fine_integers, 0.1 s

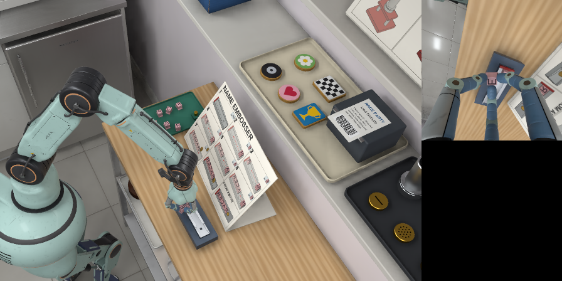R 166 -430 83, 0 1 -100, 79 -61 0, 18, tips 0 -18 146, 16 9 146, -13 8 145. Base. Camera -484 -876 1544, 51 29 -81, 54 -84 5
16554,-42987,8325,-28126,-13889,-83,1799,0,-1760,14630,1613,949,14620,-1251,765,14453,0,0,0

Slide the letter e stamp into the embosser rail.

14645,-49154,7851,-29399,-11152,-3,305,0,-1491,14518,1259,609,14435,-1241,702,14475,-4,0,0
